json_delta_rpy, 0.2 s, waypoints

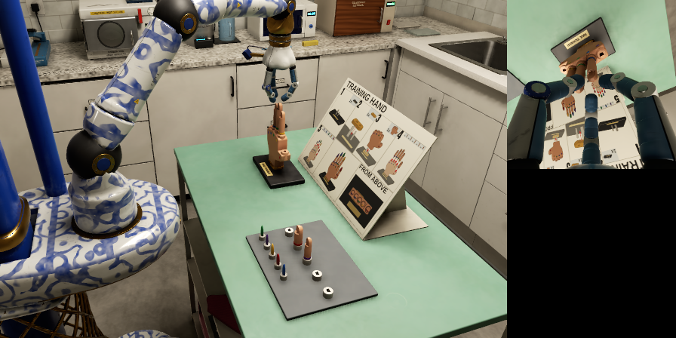R 562 226 241, 0 2 -100, 86 51 1, 22, tips 0 -19 146, 17 10 146, -16 9 146. Base. Camera 133 -892 715, 26 82 -52, 95 -30 1

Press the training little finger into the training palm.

{"arm": {"position": {"x": -3.5, "y": -17.6, "z": 20.7}, "rotation": {"roll": -0.1, "pitch": 0.2, "yaw": 0.0}, "grip": 0.16, "thumb": {"thumb_x": 0.0, "thumb_y": -1.0, "thumb_z": 0.0}, "index": {"index_x": -0.5, "index_y": -0.4, "index_z": -0.3}, "middle": {"middle_x": -0.7, "middle_y": 0.3, "middle_z": 0.3}}, "base": {"forward": -0.1, "left": 0.0, "turn_left": 0.0}}
